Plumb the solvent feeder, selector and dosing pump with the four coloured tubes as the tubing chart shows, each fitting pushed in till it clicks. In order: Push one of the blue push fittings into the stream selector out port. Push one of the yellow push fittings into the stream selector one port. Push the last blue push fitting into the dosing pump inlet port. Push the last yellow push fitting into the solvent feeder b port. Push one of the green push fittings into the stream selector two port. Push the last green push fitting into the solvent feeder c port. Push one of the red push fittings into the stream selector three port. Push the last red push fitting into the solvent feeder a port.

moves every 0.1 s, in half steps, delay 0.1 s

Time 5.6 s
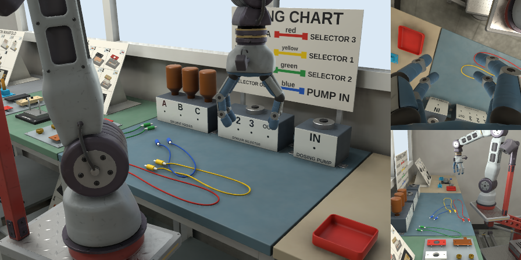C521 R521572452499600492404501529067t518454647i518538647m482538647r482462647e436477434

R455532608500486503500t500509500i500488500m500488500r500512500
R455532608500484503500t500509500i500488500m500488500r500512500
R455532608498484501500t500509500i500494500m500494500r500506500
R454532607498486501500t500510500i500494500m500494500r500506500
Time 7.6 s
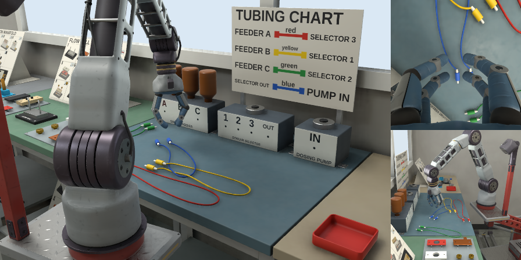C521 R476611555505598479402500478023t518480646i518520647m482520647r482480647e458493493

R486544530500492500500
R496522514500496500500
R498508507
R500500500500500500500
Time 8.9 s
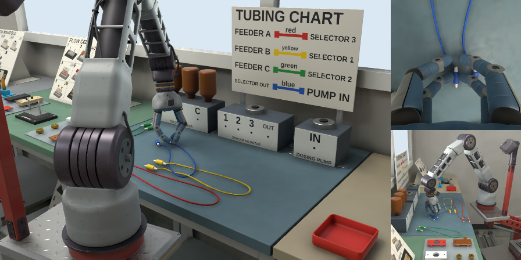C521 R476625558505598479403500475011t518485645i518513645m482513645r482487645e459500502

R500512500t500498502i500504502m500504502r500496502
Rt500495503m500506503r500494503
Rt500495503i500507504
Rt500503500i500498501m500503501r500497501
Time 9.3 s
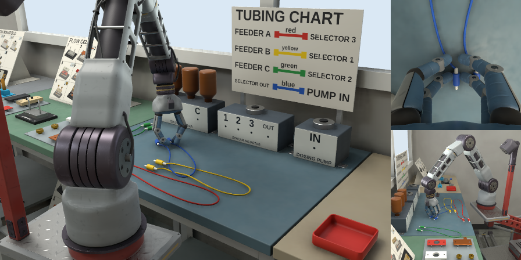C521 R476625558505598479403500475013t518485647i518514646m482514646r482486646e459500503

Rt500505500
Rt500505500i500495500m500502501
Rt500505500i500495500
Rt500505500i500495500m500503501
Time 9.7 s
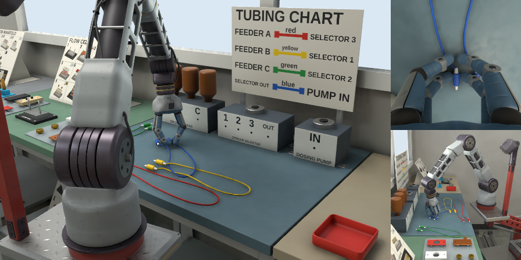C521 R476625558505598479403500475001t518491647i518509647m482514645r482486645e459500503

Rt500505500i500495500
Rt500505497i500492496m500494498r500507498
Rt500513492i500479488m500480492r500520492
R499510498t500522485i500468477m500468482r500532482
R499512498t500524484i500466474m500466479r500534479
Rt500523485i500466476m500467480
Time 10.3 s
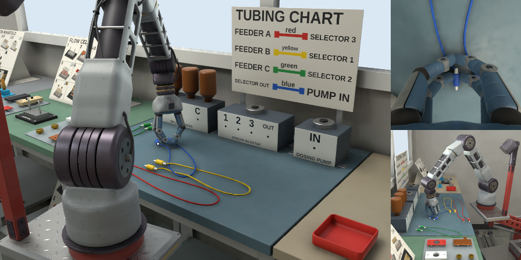C521 R476626558506598479403500475000t518495645i518505645m482512644r482489644e459500503

Ri500467476
R500500500r500532481
R502488499
R502478499r500532480
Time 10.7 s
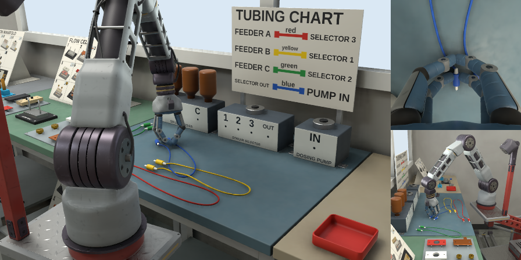C521 R476625558505598479403500475000t518495645i518505645m482511644r482489644e459500503

R499472498
R497472500
R500474500
R501484502
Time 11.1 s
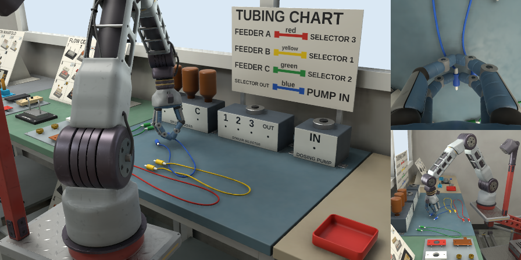C521 R475620558506598479403500475000t518495645i518505645m482511644r482489644e458498500

R500494500
hold
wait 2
R512482495
R527466488500502500500
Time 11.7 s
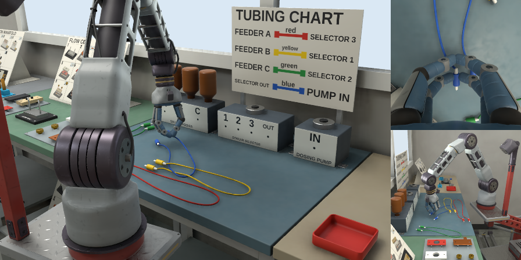C521 R475619558505598479403500475000t518495645i518505645m482511644r482489644e458497499

R551454473503508500500
R569456461503516500500
R585466449500528500500
R593482443500536500500
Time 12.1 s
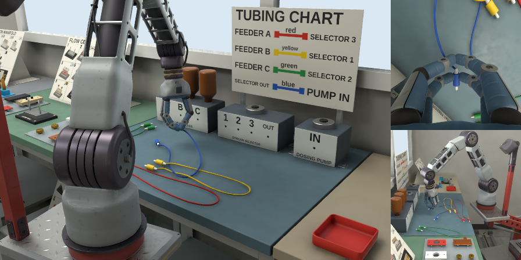C521 R487610552504598480402500482000t518495645i518505645m482511644r482489644e464492490

R596496440500544500500
R598500439500548500500
R596506440500550500500
R596508440502550499500
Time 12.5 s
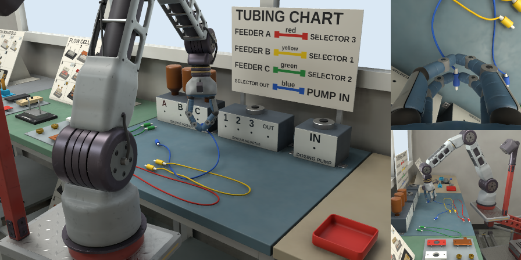C521 R506609540497598480401499513000t518495645i518505645m482511644r482489644e473492485

R598512446500550497500
R601516452499550498500
R598522467500546500500
R592524482502542499500
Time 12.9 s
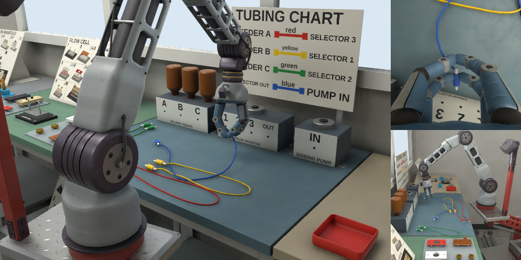C521 R526612530490598483412500547000t518495645i518505645m482511644r482489644e485494482

R572524499500534497500
R548520507500524497500
R523512509500512500500
R508504504500504500500
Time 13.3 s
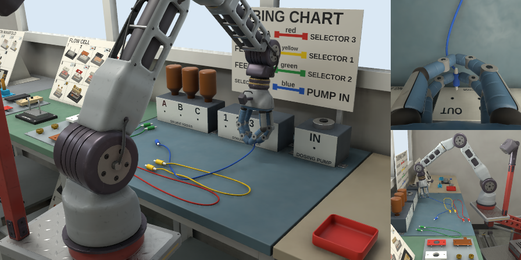C521 R539616530488598485424500565000t518495645i518505645m482511644r482489644e493499484

hold
hold
hold
R507502502
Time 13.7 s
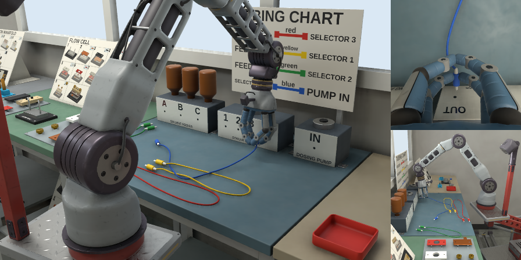C521 R539616530487598485424500565000t518495645i518505645m482511644r482489644e493500484

R512504505502498499500
R515504508
R512502511
R511500509
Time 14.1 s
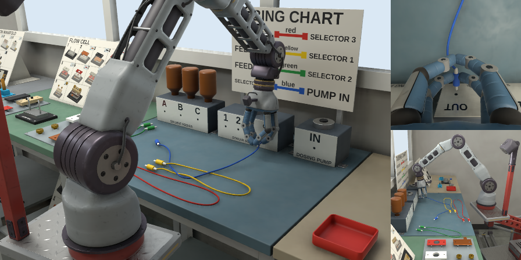C521 R542617532488598486424500565000t518495645i518505645m482511644r482489644e494501486

R508500509
R506500508
R508500509
R508500509
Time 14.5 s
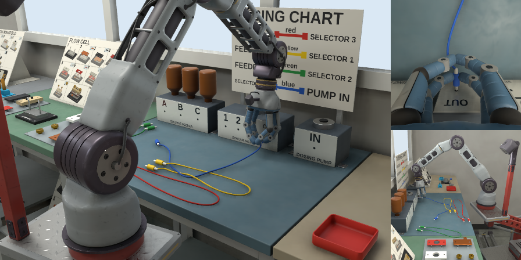C521 R543617533488598486424500565000t518495645i518505645m482511644r482489644e495502487

R508500509
R509500511
R510500512
R513500515
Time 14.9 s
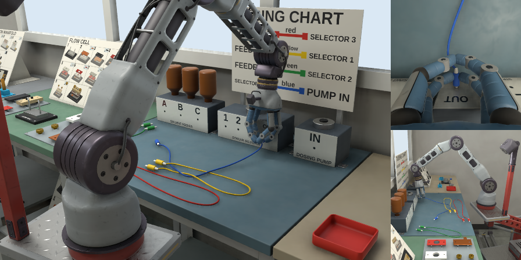C521 R544617534487598485424500565000t518495645i518505645m482511644r482489644e496503488

R515500518
R514500517
R509502511
R504502505
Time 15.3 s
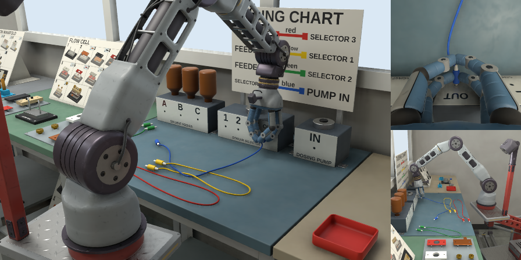C521 R545617535487598485424500565000t518495645i518505645m482511644r482489644e497504488

R500502500
R500502500
hold
hold
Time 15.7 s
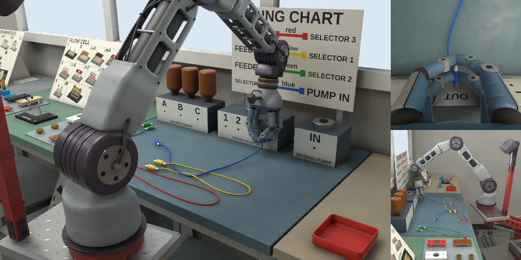C521 R544617535488598486424500565000t518495645i518505645m482511644r482489644e496503488

R503504503503500497500
R504504505506500495500
R505504506508500494500
R508504509506500495500
R508504509505500496500
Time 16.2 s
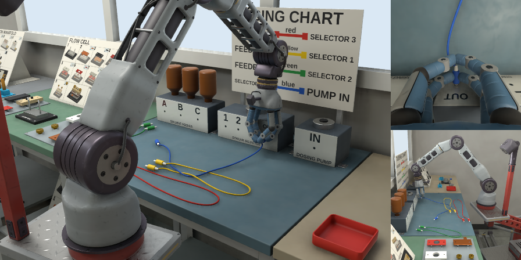C521 R545617535491599489424500565000t518495645i518505645m482511644r482489644e495502486

R509504511
hold
hold
hold
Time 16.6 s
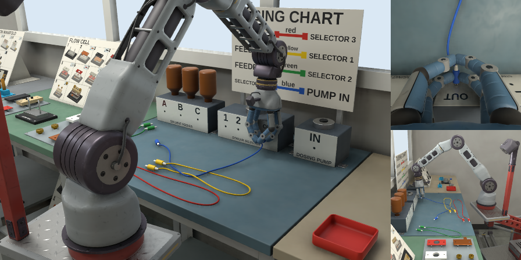C521 R545617535491599490424500565000t518495645i518505645m482511644r482489644e495502486

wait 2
R504502507500500500500
R500500503497500503500
R500500503
R500502503t500522486m500469482r500532481
Rt500515491i500476485m500477488r500524488
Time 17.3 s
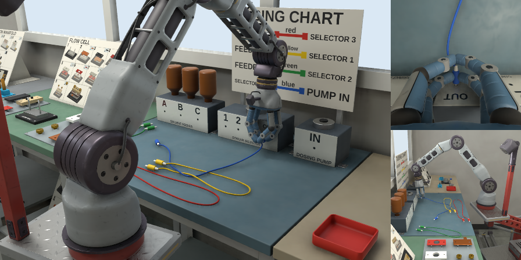C521 R544617535490599489424500565000t518495645i518505645m482510644r482489644e495502486

Rt500499498i500496496m500494498r500507498
Rt500488501i500512501m500506502r500495502
Rt500488502i500514502m500508503r500493502
Rm500509502r500493502
Ri500506501m500505501r500494501
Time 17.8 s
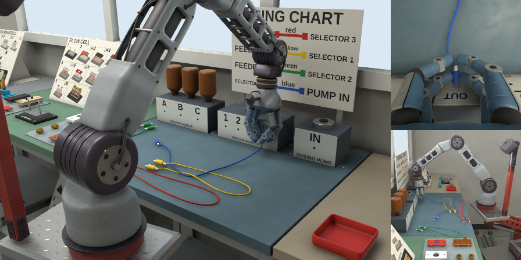C521 R544617536490599489424500565014t518484646i518514646m482516646r482484646e495502487

Rm500501500r500499500
R499500498
R495500494498500501500
R490500488
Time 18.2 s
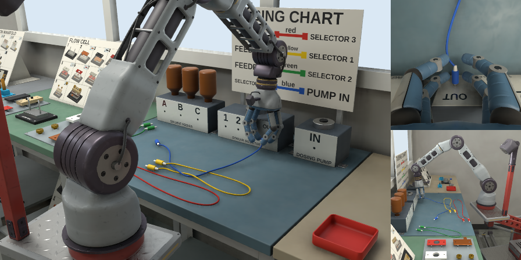C521 R544617535490599489424500565020t518482647i518518646m482519647r482481647e495502487

hold
hold
hold
hold
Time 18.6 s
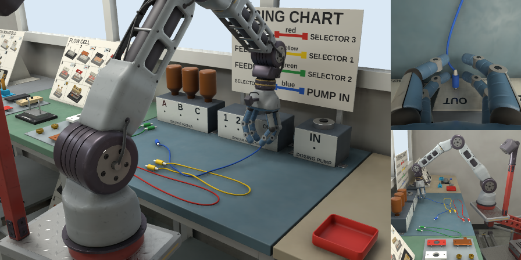C521 R543617534490599488424500565020t518482647i518518646m482518647r482481647e494501486

R500500500500502500500t500502500i500499500m500498500r500502500
R502500499500504500500t500505498i500495498m500494498r500506498
Rt500513495i500482493m500482493r500518493
Rt500502500i500498500m500498500r500502500
Rt500501502i500500503m500504502r500496502
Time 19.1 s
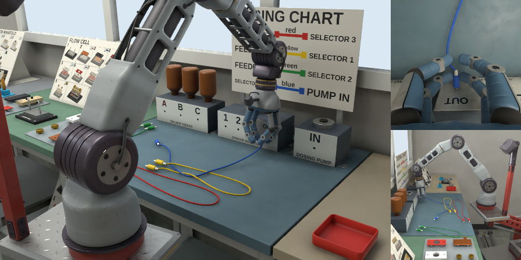C521 R543617534490599488425500566000t518491644i518507643m482513645r482487645e495501486

Rt500499503i500503504
Rt500503501i500498502
Rt500505500i500495500m500501500
Rt500505500i500494500
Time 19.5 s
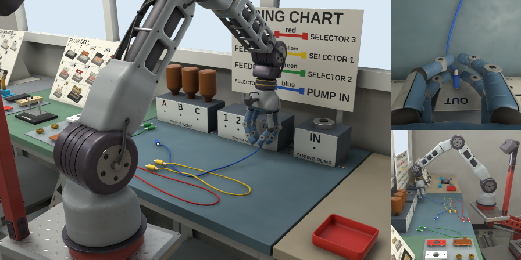C521 R543617534490599488425500566002t518491647i518509647m482517647r482483647e495501486

Rt500503499i500496498m500496499r500504499
Rt500512494i500482491m500480492r500520492
Rt500502500i500497500m500499500r500501500
Rt500503499i500495498m500496499r500504499
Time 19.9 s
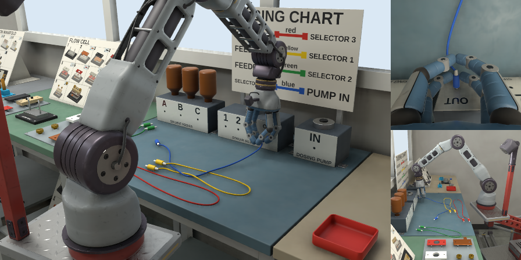C521 R543617534490599488425500566000t518494646i518506646m482513646r482487646e495501486

Rt500513493i500480489m500482491r500519491
Rt500523485i500467477m500468481r500532481
Rt500526483i500464473m500464477r500536477
Ri500465474m500465478r500535478
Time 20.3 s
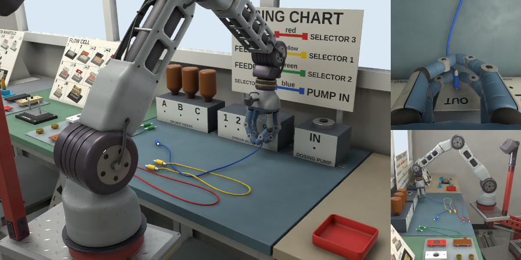C521 R543617534490599488425500566000t518496645i518505646m482512645r482488645e495501486

Rm500466479
R500500500r500534479
hold
R500498500497500503500
R501498502497498503500
R503500503
R504500505
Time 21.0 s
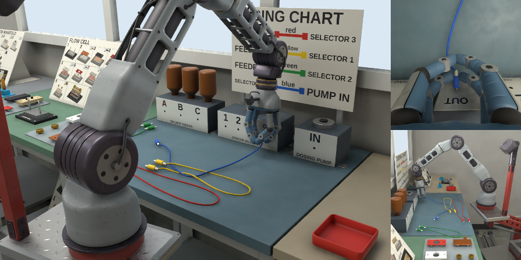C521 R543617534488598487424500565000t518496645i518505646m482512645r482488645e495502486

R505500506
R508500509500500500500
R509500511
R509498511
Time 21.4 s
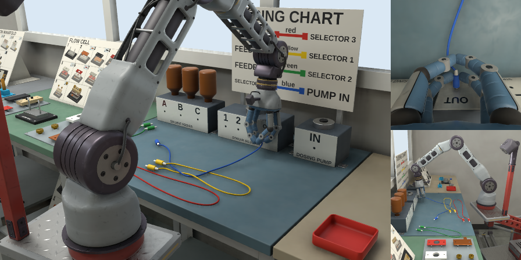C521 R544617534488598486424500565000t518496645i518505646m482512645r482488645e496503487

R508498509
R508498509
hold
hold
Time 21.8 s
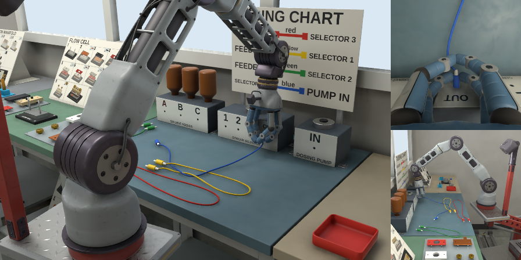C521 R544617535488598486424500565000t518496645i518505646m482512645r482488645e496503488

hold
R501500502
R499500498
R497500497
R499500498
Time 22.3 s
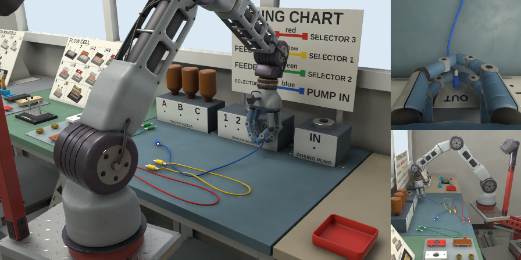C521 R544617535488598486424500565000t518496645i518505646m482512645r482488645e496503487

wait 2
Rt500521487i500469479m500469482r500531482
Rt500507494i500485490m500483492r500517492
Rt500491500i500507499m500501500r500499500
Rt500485501i500515501m500508501r500492501
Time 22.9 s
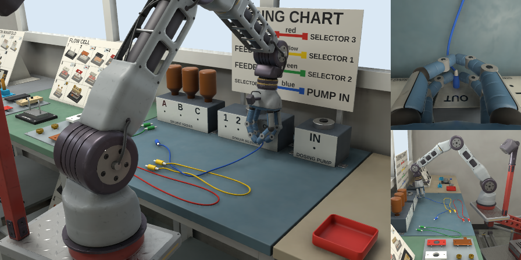C521 R544617535488598487424500565000t518493645i518505644m482513645r482487645e496503487

Rm500509501r500491501
Rm500509501r500492501
Rm500503501r500497501
hold
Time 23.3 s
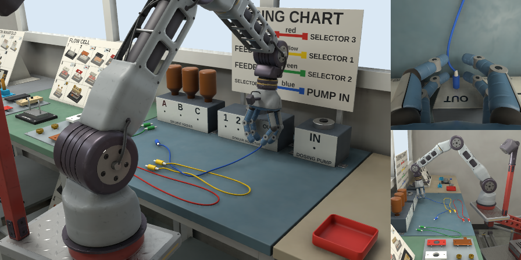C521 R544617534488598486424500565023t518480646i518519646m482522646r482479646e496503487

R497492497r500501500
R491476492m500499500
R475462482498494501500
R454458476498484501500
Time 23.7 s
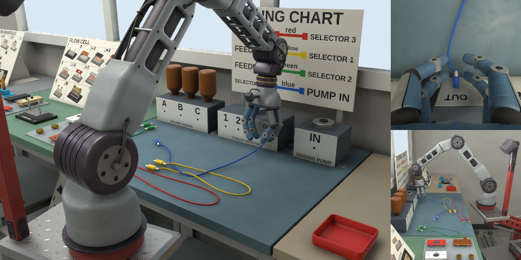C521 R542613533488598486424500564023t518480646i518520646m482521647r482480647e493500485

R430462473498468501500
R410474474498454501500
R400486477496442501500
R395492481496432501500
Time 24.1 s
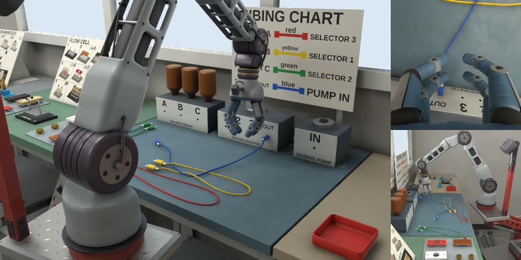C521 R525607527493598482408500539023t518480646i518520646m482521647r482480647e481491479

R393496485498428501500
R392498484498428501500
R393502485497428500500
R393504485497428500500
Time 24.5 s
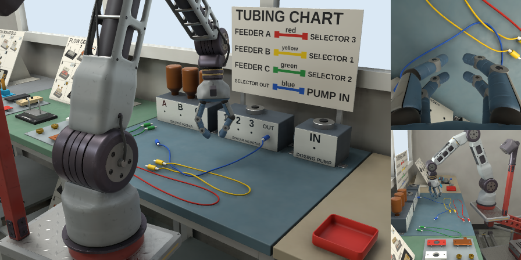C521 R504607524503598479401501489023t518480646i518520646m482521647r482480647e467485473

R393510485497426500500
R396518485497426500500
R405526486497430500500
R416534487498438501500
